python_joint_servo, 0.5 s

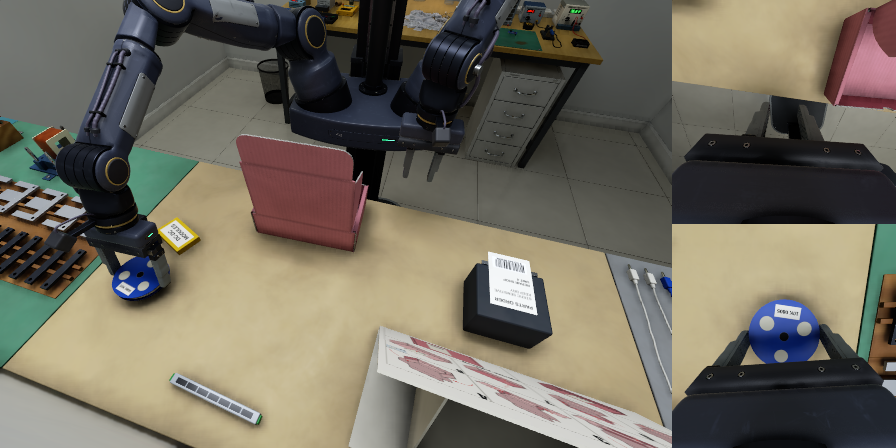R joints 29 60 21 56 -42 49 4, 659 -407 37, 26 -2 -97, -9 -100 0, 99. L joints -22 28 -5 115 -24 46 30, 393 119 142, 0 0 -100, -9 -100 0, 40. Torso joints 529. Base. Camera 906 7 554, -64 -8 -76, -14 99 2
right.servo_j([0.509, 1.053, 0.358, 0.970, -0.735, 0.863, 0.067])
right.gripper.move(0.099)
left.servo_j([-0.386, 0.481, -0.089, 2.005, -0.414, 0.806, 0.526])
left.gripper.move(0.040)
torso.move(0.529)
base.move(0.000, 0.000, 0.000)

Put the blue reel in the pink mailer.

right.servo_j([0.509, 0.771, 0.367, 1.274, -0.704, 0.865, 0.151])
right.gripper.move(0.097)
